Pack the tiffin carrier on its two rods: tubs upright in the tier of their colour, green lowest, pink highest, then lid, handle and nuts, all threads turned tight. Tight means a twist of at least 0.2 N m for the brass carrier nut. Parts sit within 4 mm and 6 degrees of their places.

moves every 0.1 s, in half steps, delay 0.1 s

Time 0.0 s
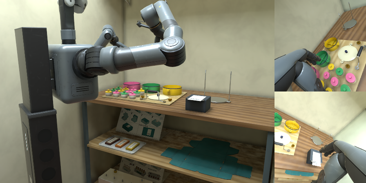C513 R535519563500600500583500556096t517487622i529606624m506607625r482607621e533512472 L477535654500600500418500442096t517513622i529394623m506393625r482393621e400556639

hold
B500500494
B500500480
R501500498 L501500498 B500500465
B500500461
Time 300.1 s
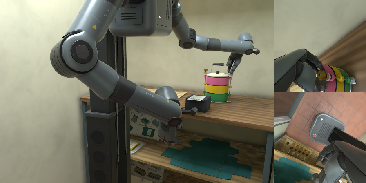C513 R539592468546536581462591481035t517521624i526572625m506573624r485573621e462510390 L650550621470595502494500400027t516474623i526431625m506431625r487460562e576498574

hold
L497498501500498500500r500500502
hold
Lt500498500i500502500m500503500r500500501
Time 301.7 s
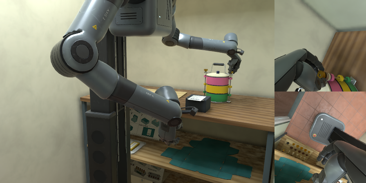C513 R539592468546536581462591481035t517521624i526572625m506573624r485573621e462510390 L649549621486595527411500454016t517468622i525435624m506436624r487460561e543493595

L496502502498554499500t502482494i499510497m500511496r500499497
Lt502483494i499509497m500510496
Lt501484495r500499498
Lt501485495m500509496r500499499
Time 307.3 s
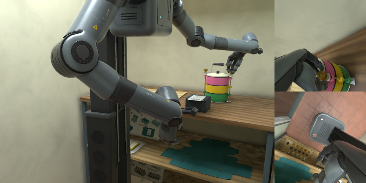C513 R539591468546536581462591481035t517521624i526572625m506573624r485573621e462510390 L650550621471596499505500400027t517475624i525431625m506432624r487460566e578497572

Lr500500501
hold
hold
L500502500
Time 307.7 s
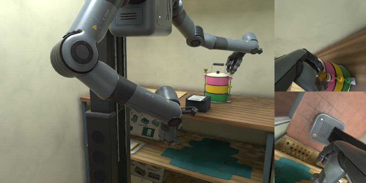C513 R539592468546536581462591481035t517521624i526572625m506573624r485573621e462510390 L650550621470596499505501400028t517475624i525431625m506431625r487460566e578497572

hold
hold
hold
L500498500498502499500t500494500i499506500m500506500
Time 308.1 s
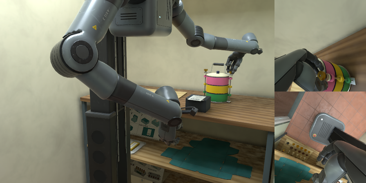C513 R539591468546536581462591481035t517521624i526572625m506573624r485573621e462510390 L650550621471596499504500400027t517475624i525431625m506431625r487460566e578497572

hold
L500500500500504500500t500497500i500502500m500502500
L499500497500510500500t500494498i500503498m500502498r500500499
L499500494500542500500t501487496i500506498m500505497r500500497
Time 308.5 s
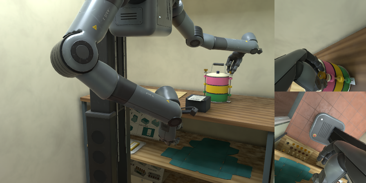C513 R539592468546536581462591481035t517521624i526572625m506573624r485573621e462510390 L650550621471596500500500400020t517471624i525434625m506435625r487460566e576498573

L498502492500576500500t501486496i499508498m500507497e409514559
L496500492498592499500t501486496i499509498m500508497r500500497
L492502494498594499500t502481494i499511497m500510496r500500497
L492502494498594499500t502480492i499512496m500511495
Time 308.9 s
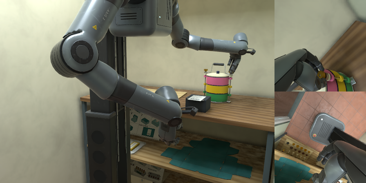C513 R539591468546536581462591481035t517521624i526572625m506573624r485573621e462510390 L650550621477596518440501420017t517468623i525435625m506435624r487459562e555499586

L492502497497594501500r500500497
L493502500497594501500t502482493
L494502501498586499500r500499497e446448541
L496500502498554499500t502480493i499513496
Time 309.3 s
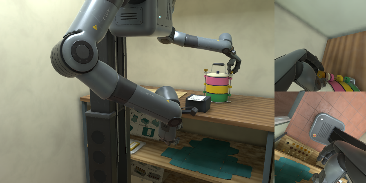C513 R539591468546536581462591481035t517521624i526572625m506573624r485573621e462510390 L649550620495595530402500483016t517468622i525435624m506435624r487459559e540490596

hold
L500502500500502500500r500499498
L500500500t502486495i499509497m500508497
Lr500499499
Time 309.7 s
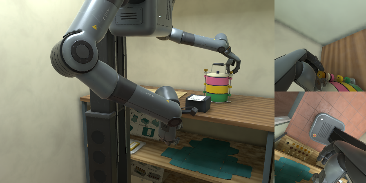C513 R539592468546536581462591481035t517521624i526572625m506573624r485573621e462510390 L649550620496595530401500486017t517468623i525436624m506435624r487458557e539488597

L500500500500496500500t502489497i499507498m500506498
L500500500500486500500t500496499i500502499m500502499
L503500499500470500500t499500500i500499500m500499500r500501500
L506502499499442502500t500501500i500499500m500499500
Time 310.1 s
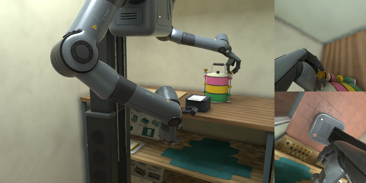C513 R539591468546536581462591481035t517521624i526572625m506573624r485573621e462510390 L650550620493596529403501475019t516470623i525435624m506434624r486458557e540491596

L506500499499416502500t501501500i500498500m500498500
L507500500502406501500t501501500i500498500m500498500
L506500502503404502500
L505498503502404501500t500501500
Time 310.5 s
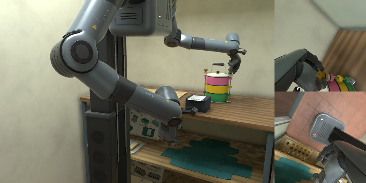C513 R539592468546536581462591481035t517521624i526572625m506573624r485573621e462510390 L650550621477596517440500420023t517471623i525432624m506432624r487458557e556500586

L505496503502406501500e601498443
L502496504502416501500t500502500r500500503
L501496506502432501500
L501498503502462501500
